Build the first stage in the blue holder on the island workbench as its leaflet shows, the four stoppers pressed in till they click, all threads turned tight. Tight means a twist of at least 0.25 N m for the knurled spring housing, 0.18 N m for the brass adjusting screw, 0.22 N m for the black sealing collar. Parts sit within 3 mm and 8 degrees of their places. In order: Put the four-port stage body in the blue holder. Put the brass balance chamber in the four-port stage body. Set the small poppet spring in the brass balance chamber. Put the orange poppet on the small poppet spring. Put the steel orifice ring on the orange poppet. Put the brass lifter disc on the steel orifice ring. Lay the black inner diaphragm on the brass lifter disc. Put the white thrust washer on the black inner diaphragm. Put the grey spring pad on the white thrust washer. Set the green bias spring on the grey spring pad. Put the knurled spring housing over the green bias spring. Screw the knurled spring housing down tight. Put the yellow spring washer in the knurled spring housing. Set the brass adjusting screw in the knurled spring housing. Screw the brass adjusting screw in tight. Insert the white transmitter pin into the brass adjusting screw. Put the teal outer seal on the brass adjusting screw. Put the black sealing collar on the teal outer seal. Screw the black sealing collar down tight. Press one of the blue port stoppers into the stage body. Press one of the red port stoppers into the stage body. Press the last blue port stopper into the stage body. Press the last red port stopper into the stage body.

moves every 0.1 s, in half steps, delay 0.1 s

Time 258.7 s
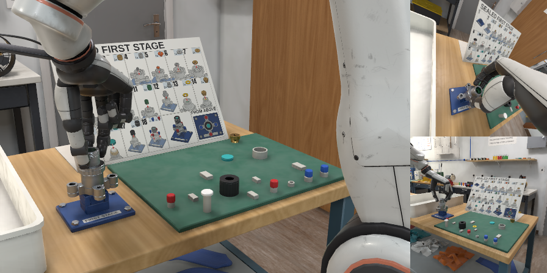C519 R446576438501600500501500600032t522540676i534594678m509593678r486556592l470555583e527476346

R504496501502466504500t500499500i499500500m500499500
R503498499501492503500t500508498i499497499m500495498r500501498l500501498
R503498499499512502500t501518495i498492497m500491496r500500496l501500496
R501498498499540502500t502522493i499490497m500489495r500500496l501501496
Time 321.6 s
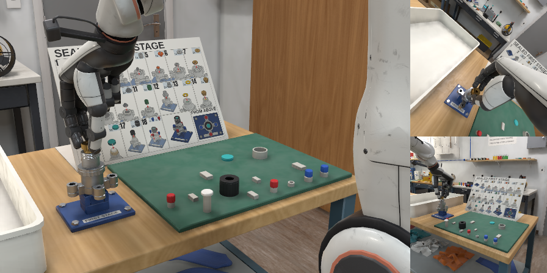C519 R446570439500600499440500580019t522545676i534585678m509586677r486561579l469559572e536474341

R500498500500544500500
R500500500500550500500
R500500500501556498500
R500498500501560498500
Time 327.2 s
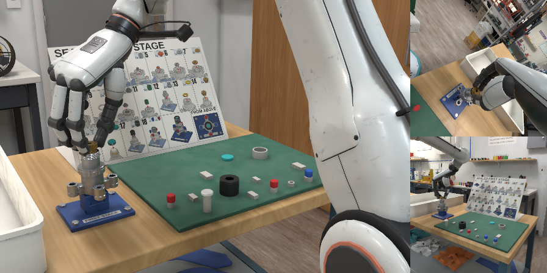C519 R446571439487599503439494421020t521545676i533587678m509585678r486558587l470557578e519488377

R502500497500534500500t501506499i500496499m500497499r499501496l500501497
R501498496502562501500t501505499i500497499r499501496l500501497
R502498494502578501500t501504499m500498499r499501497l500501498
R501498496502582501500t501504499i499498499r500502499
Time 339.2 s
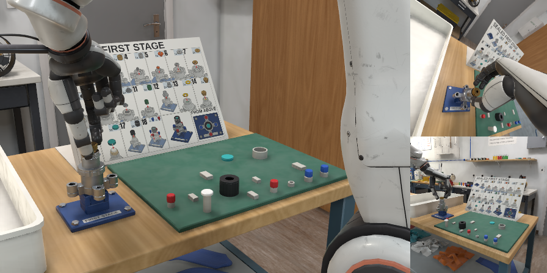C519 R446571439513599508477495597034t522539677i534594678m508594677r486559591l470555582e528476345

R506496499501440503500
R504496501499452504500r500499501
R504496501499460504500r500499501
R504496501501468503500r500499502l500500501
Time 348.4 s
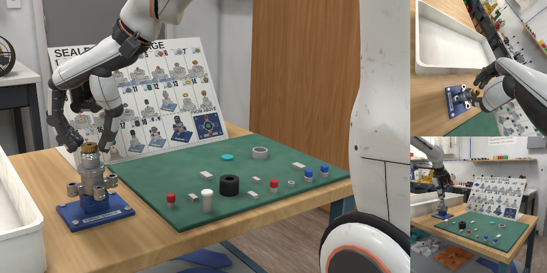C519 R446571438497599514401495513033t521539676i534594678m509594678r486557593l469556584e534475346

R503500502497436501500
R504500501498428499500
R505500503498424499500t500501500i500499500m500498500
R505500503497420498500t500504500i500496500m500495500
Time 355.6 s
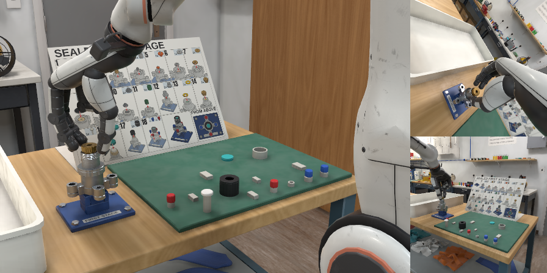C519 R446571438500599514407495537034t521539677i533594678m509594678r486557594l470556584e536474342

R503498502497456501500
R504500501498450499500
R504500501500440500500
R504498501497434501500
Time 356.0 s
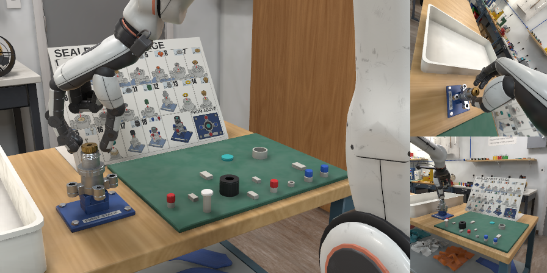C519 R446571439496599514400495502034t521539677i533594678m509594678r486557594l470556584e533475348

R503498502496428499500
R504500505497424498500t500503500i500499500m500498500
R503502502497420498500t500506500i500495500m500495500
R503502502497420498500
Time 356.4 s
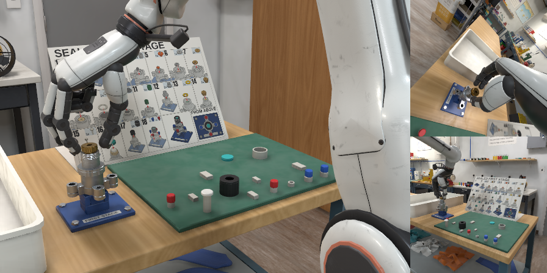C519 R446571439488599509418495443030t521541677i533592678m509592678r486557594l470556584e525482367

R503500502497442498500t500505500i500495500m500495500
R503500502495466497500t500505498i500499499m499498499
R503500499497484498500t501512496i500496498m499496498r500501497l501501497
Rt501515495i499494498m499495497r500500496l501501496
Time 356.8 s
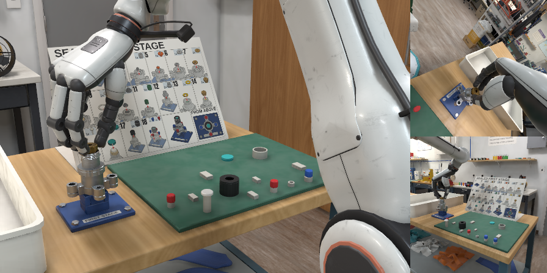C519 R447571439486599504439495421022t522545676i533588678m509588677r486557593l470556584e520487376

Rt501518495i499492498m500493497r500500496
Rt502523492i498490497m500491496r500500496l501501496
R499498497498502499500r500500496
R499498497498508499500t502522493i498490497m500491497r500501496l500501497
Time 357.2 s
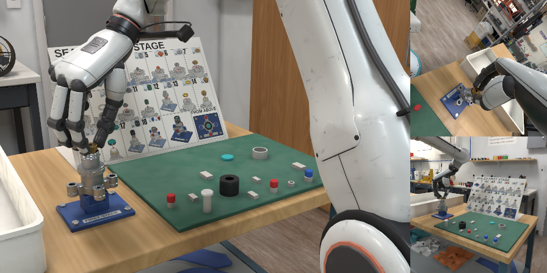C519 R447571439487599503440494421018t522548676i533587677m509587676r486557588l470557579e519488377

R501498496500516500500t501521494r500501496l500500497
R502498497500534500500t502520494r500501496l500501497
R501500496500556500500t502519494i499491497m500492497r499501496l500501497
R501500496502568501500t502517495i499492498m500493498r499501497l500501497
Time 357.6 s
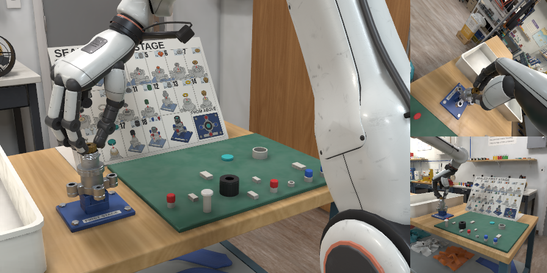C519 R447571439488599505426494433018t521547676i533587677m509587677r486558583l470558575e521485374

R502498494502572501500t502516495i499493498m499494498r499502498
R501500496502566501500t502514496i499494499r500502498l500501498
R499500494503564502500t502513496i499495498m500495498
R498498496503560502500t502512496r500502499
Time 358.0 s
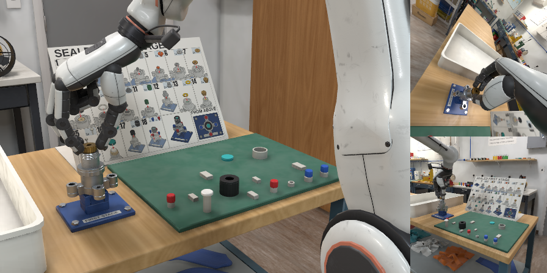C519 R447571439493599509403495478018t521547676i534587677m508587677r486560580l469559572e528478359

R499498497502556501500t502512497i499496499m500496499
R499498497502550501500i499496499
R499498497504546501500t502515496i499495499m500495498
R499500497503540499500
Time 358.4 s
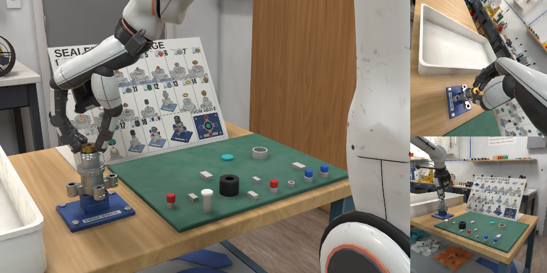C519 R446571439497599512402495519019t521547676i533587677m509587677r486561579l469560572e534475348

R498500499503536499500t502514496i499494498m500494498
R498498499503532499500
R500498500503530499500t502513497i499495499m500495499
R500498500502528501500
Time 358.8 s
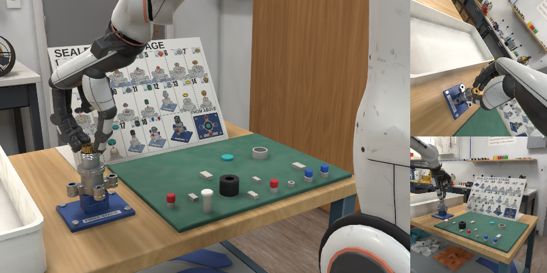C519 R446571438501599513410495543019t521547676i533586677m509587677r486561579l469560572e536474342

R498498499502524501500t502512497
R500500500501524498500t502510497i499496498m500496498
R500500500501524498500t502509498i499497499m500497499
R500500500502524501500t502507498i500498499m500498499
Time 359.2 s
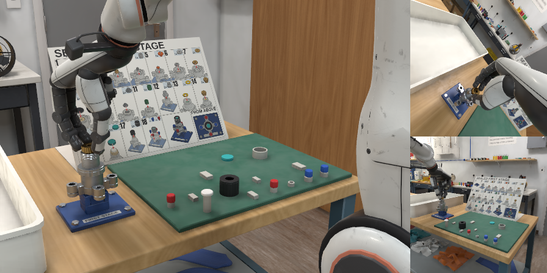C519 R446571438504599512420495560019t521546676i533586677m509587677r486561579l469560572e537474340

R500498500502522501500t502508498
R498500499501524498500
R497500501501526498500t502509498m499497499
R499500502500528500500t502510498i499497500m499496499
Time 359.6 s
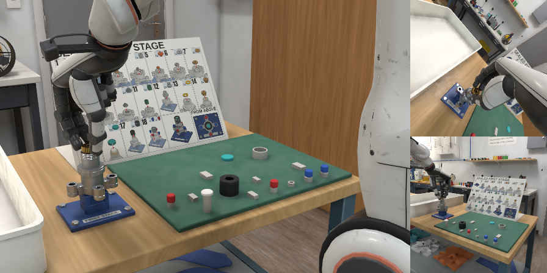C519 R446571438506599512432495573020t521546676i534587677m509587677r486561579l469560572e537474339

R500500500500530500500i499497499
R499500502501536498500m500496499
R499500502501542498500t502508498i499497499m500497499
R499500502501552498500t502507498
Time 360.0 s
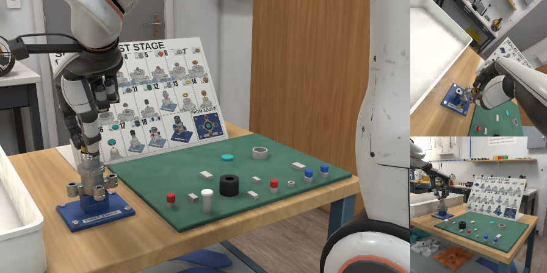C519 R446571438509599510456495590019t521546677i533587677m508587677r486561579l469560572e534474341

R498500503501562498500t502506498i499498500m500498499
R499500504501568498500
R499500504501570498500l501499501
R499500504499572497500t502508498i500497499m500497499
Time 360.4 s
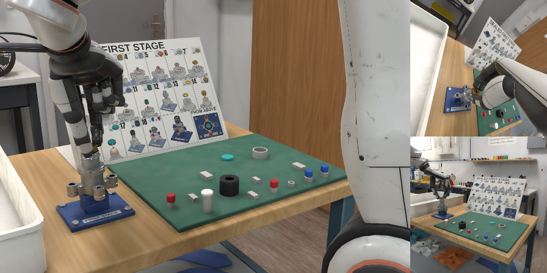C519 R446571438511599506497495600020t521546676i533587678m508587677r486561579l469560572e528476345

R499500504499570497500t502509498i500496499
R501500506499570497500t502510498
R502498504499572497500
R502500504498574499500l500501500
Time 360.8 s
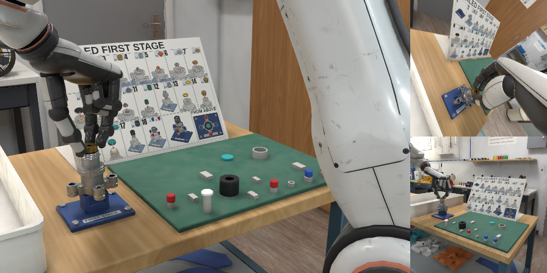C519 R446571439513599499548495588019t521546677i534587678m508587677r486561580l469559573e513481353

R504500505498572499500t502508498i499497499
R504500505498570499500t502506498m500498499
R505500503497568498500t501505498i499498499l501499500
R505500503497546498500t501505499m500498500r500499501l501499501
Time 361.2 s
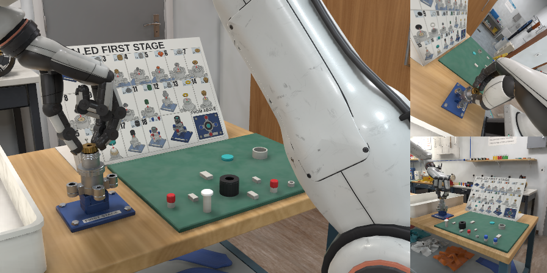C519 R445571439510599493586495551020t521546676i533587678m509587677r486561580l469560572e499490363

R503500502498518499500t501507498r500499502l501499502
Rt502511498i499496499m500496499r500500501l501500501
Rt502511497m500495498r499501499
Rt502509498m500496498l500500499
R504498501500496500500t501503499i500499499m500499499r500500499
